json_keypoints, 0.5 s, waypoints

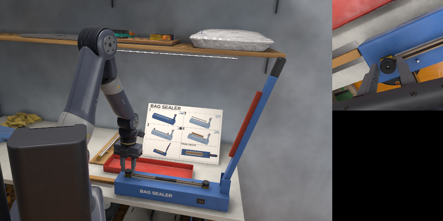R 272 -223 102, -1 1 -100, -56 -83 0, 35. Base. Camera -655 -75 685, 90 -30 -32, -30 -95 5
{"arm": {"points": [272.6, -223.4, 222.0, 287.4, -199.9, 102.1, 256.3, -245.5, 102.0]}, "base": [0.0, 0.0, 0.000]}

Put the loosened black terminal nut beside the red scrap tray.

{"arm": {"points": [272.8, -223.2, 221.7, 277.4, -214.1, 101.7, 266.7, -230.9, 101.6]}, "base": [0.1, 0.0, 0.000]}
